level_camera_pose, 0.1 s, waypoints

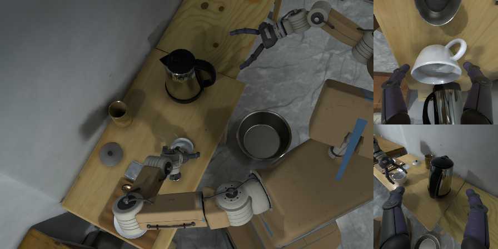R 103 1244 786, -89 42 -17, -19 0 98, 126, tips 0 -74 146, 0 74 147. L -121 1464 466, 10 88 46, -98 0 21, 114, tips 0 67 146, 0 -64 147. Base. Camera 1513, -7 93 37, 100 7 0
R526811447411542483481500598126t500500500i500500500 L470866366510588546402500521114t500500500i500500500 B500500500

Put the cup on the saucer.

R526811447411542482480499598126 L470867367509588546402500520109t500496500i500501500
